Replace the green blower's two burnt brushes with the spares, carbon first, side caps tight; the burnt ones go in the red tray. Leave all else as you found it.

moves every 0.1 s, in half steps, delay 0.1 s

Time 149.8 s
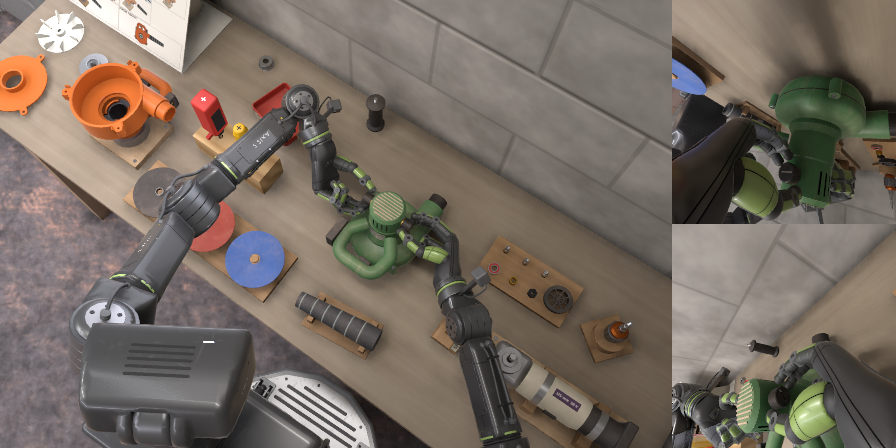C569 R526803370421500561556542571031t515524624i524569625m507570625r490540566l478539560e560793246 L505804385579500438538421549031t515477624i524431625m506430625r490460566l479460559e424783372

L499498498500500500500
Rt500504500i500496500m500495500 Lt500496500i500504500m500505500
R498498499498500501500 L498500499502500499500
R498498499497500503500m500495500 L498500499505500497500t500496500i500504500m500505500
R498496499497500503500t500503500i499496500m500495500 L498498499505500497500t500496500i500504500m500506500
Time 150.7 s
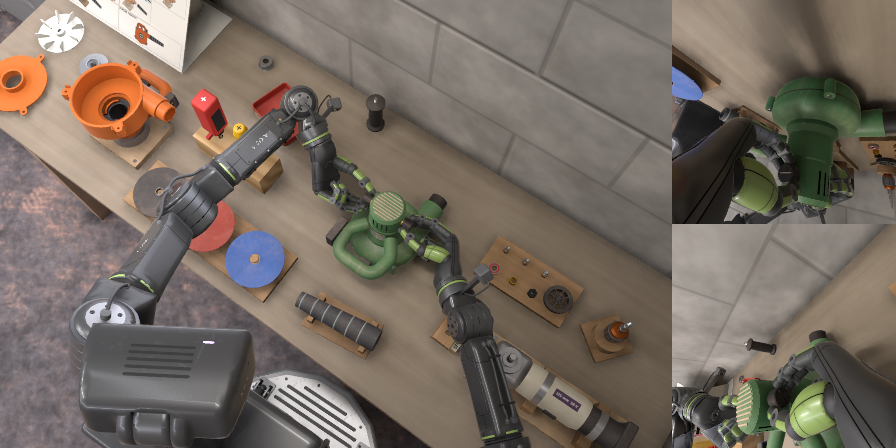C569 R526804369421499561554548569020t515528624i524563625m507563625r490540566l478539560e560793247 L505804386579500438535417544020t515472624i524437625m506437626r490460566l479460559e422783372

R498496499434500553500t504536484i498484494m499484492 L498498499564500446500t503469488i498514495m499513494
R500498500425500561500t505533485m500487494r500500497l501501497 L496498499575498439500t502473489r500500497
R502498501423500560500t505533485i497484494m500485493r500500497l501501497 L496498501577498440500t502472488m500512495r500500497l501499498
R502498501423500560500t505531487i497485495m500486494e510468564 L498498501577500440500t501474489l501499498
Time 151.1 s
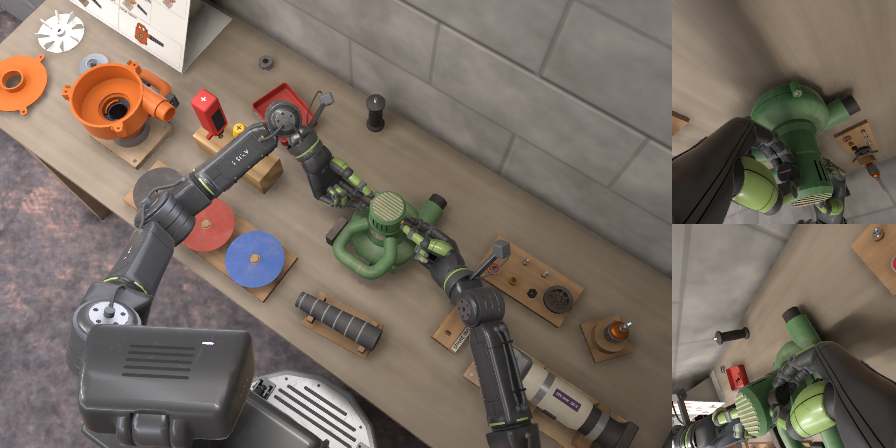C569 R526803369421499562531586540015t514531623i524561624m505561624r490540563l479539557e563789253 L505804385579500438503400505015t517469624i523438624m505439624r490460563l479460557e409791369

R502498501423500560500t505528488i498487495r500500497l500500498 L498498499577500438500t500475490i498511496m500511495r500500497l500499498
R500498500423500562500t506525490i498489496m499489495r500500497l500500498 L498498499575498437500t500477491r500500497l500500498e457556443
R500498500425500563500t506521493i499491497m500491497l500500498 L498498499575498439500t500479492i499510497m500510496l500500498
R500498500428500560500t505518494i499493497m500492497r499501498l500501498 L498498499572500442500t499481493i499509497m500509497r500499497l500500498
